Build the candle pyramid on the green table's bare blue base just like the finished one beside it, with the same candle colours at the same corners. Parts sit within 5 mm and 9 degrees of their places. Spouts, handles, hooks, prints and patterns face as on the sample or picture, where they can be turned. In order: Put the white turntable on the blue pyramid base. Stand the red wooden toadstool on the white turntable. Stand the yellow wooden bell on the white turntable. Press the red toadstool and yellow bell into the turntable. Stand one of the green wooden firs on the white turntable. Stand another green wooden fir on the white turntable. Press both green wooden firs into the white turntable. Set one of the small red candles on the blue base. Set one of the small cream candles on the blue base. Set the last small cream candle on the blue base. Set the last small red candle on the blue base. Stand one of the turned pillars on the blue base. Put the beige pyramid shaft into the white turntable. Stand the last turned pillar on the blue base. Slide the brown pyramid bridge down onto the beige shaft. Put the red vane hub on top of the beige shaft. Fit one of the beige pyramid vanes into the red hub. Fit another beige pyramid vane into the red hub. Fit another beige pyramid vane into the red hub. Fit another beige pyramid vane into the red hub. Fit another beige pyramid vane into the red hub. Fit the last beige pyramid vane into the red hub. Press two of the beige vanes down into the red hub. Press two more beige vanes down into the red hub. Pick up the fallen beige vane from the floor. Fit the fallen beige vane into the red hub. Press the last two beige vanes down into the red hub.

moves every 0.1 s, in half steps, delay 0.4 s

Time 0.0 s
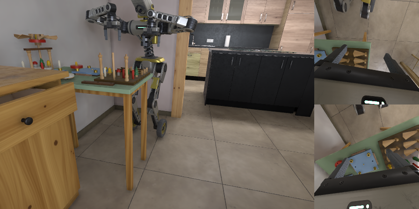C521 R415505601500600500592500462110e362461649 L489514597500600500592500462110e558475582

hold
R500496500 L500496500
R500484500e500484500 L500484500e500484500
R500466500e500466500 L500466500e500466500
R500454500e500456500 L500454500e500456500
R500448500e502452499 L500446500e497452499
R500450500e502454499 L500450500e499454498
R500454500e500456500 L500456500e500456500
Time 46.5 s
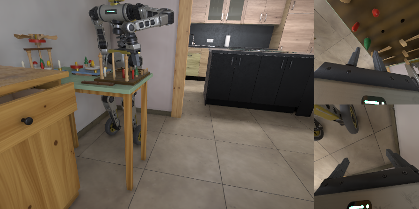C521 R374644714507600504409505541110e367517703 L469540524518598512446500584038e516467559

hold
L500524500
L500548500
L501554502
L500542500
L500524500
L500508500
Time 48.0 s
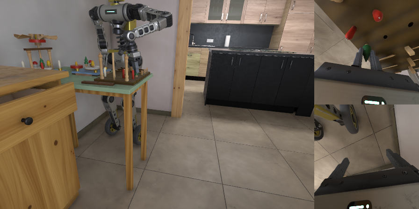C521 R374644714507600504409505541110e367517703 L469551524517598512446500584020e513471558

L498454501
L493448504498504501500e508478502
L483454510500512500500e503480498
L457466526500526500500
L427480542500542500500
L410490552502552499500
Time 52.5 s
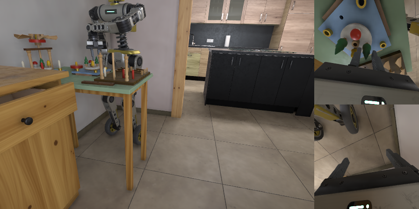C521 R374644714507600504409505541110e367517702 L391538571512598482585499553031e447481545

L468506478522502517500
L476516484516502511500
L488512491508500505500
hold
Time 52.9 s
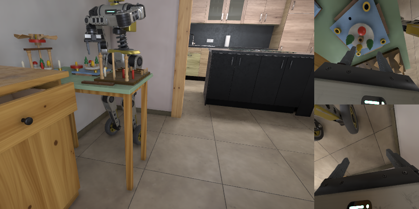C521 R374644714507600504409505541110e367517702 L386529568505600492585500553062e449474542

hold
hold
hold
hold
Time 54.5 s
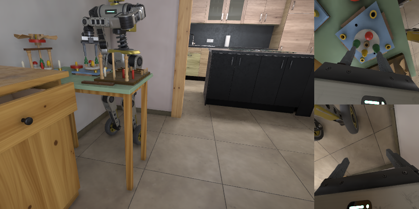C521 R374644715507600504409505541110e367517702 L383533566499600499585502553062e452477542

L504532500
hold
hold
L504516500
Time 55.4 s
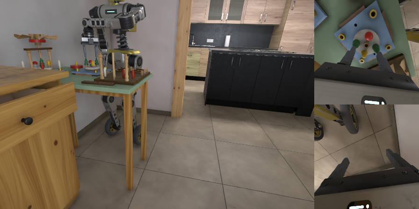C521 R374644714507600504409505541110e367518702 L383535566500600500584500554062e451478543

L572500442500512500500
L586506434500514500468
L590510429500514500500
L590512429500516500500
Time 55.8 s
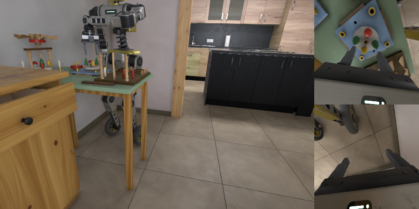C521 R374644715507600504409505541110e367517703 L388530563500600500586500551062e459474541

L590514429500516500500
L592514428500514500500
L592514428499514498500
L590516429499516498500
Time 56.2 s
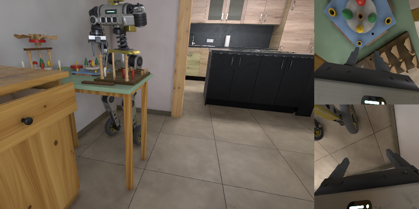C521 R374644715507600504409505541110e367517702 L406532548500600500591500542030e480471541

L590518429500516500500
L588518430500516500500
L582518434500514500500
L572520442499512498500
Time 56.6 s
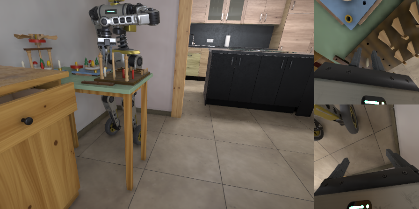C521 R374644714507600504409505541110e367517702 L426535532500600500595500532030e497468547

L554520458499510498500
L533516473
L516510488500502500500
hold
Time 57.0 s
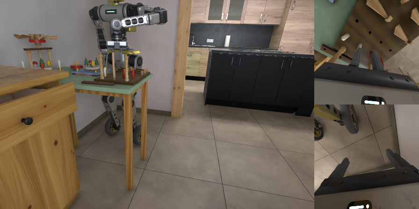C521 R374644714507600504409505541110e367517702 L444539517500600500598500521030e506467551

hold
hold
hold
hold
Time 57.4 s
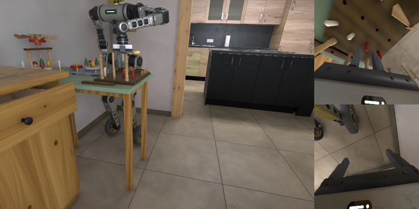C521 R374644714507600504409505541110e367517702 L451542512500600500598500517030e507467552

L497500499
hold
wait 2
L500522500
L500542500
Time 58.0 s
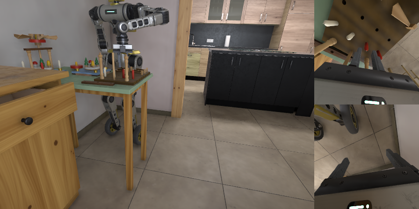C521 R374644714507600504409505541110e367517702 L450542512500600500598500517030e507467552

L500548500
L500540500
L500522500
L500506500
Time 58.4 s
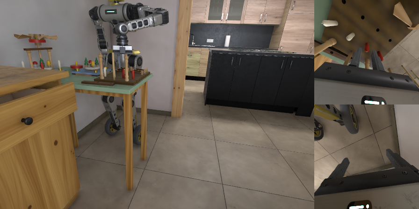C521 R374644714507600504409505541110e367517702 L450546512500600500598500517030e506469552

L500500500
L500500500500500500470
hold
hold
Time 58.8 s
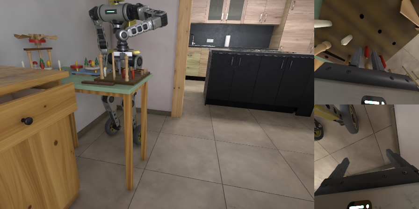C521 R374644714507600504409505541110e367517702 L450552512500600500598500517030e505471551

hold
hold
hold
L500474500
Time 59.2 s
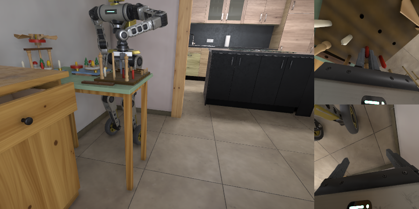C521 R374644714507600504409505541110e367517702 L450552512500600500598500517012e505471551

L498444501e513472502
L489412505
L473396514
L446406526
L417432537
L396468545
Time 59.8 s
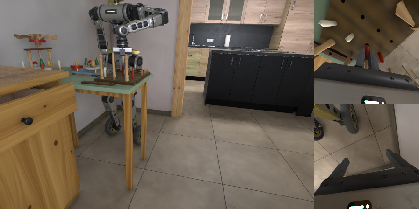C521 R374644714507600504409505541110e367517702 L449541512500600500598500517012e507466551

L388496550
L386514551
L387522553
L387522553e403514475
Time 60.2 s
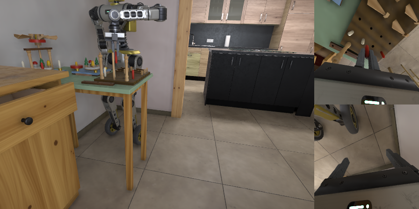C521 R374644714507600504409505541110e367517702 L433525520500600500598500517012e499464547

L388522550e398514483
L386522548
L386524551
L386524551
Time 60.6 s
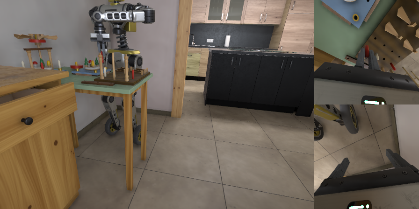C521 R374644715507600504409505541110e367517702 L408529531501600500598499517012e479468540

L390524551
L395526547
L404526542
L430524531
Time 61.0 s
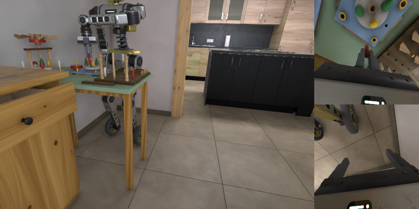C521 R374644715507600504409505541110e367517702 L380535544501600500598499517012e455472541

L459520518
L484514508
hold
L500500500498500501500
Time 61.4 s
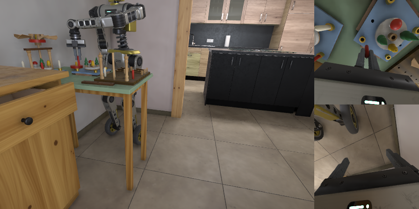C521 R374644714507600504409505541110e367517702 L364540552501600500598499517012e435476547

hold
hold
hold
hold
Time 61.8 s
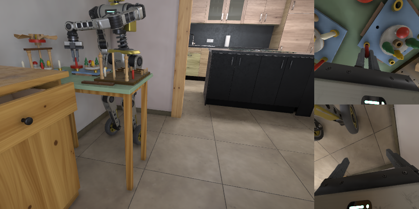C521 R374644714507600504409505541110e367517702 L361542553500600500598500517012e433477549

L502500499
hold
L502500499
hold
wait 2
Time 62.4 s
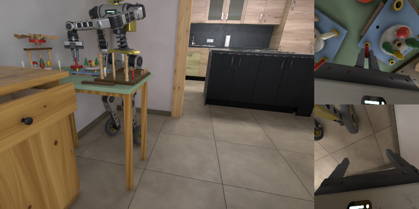C521 R374644714507600504409505541110e367517702 L362542553500600499598500517012e433476549

L500504500502500499500
L498510501503500501500
L498514501
L500514500
L500518500
L500522500
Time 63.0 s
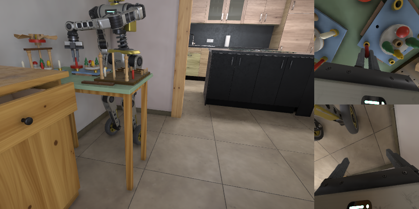C521 R374644714507600504409505541110e367517702 L362542553500600500598500517012e433477549

L503530501
L504534502
L504530502
hold
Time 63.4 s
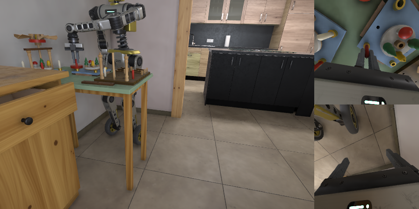C521 R374644715507600504409505541110e367517702 L362545553500600500598500517012e433478549

L503518501
hold
hold
L503510501
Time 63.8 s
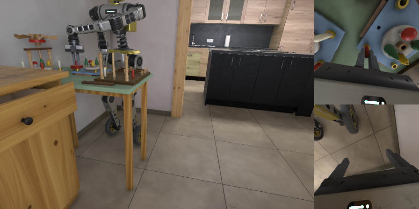C521 R374644714507600504409505541110e367518702 L362547553499600500598501517012e433479550

L500504500502500499516
L500502500
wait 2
L500494500
L500476500
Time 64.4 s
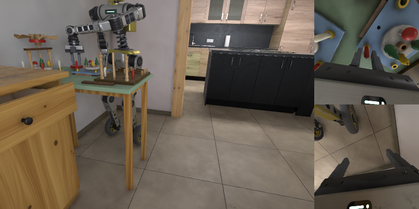C521 R374644714507600504409505541110e367518702 L362548553500600501598500517028e433479550

L502454499
L507444496
L519448489497500499500
L549464473495500499500
